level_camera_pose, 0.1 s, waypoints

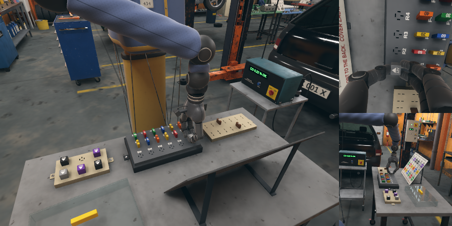R 94 542 615, -1 100 2, -37 -2 93, 19, tips 0 -21 175, 15 21 177, -15 20 178. Base. Camera 620, 0 57 82, 100 0 0
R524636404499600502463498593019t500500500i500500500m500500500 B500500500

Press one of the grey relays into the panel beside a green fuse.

R524637404500600502463498593005t500526488i500479491m500477491
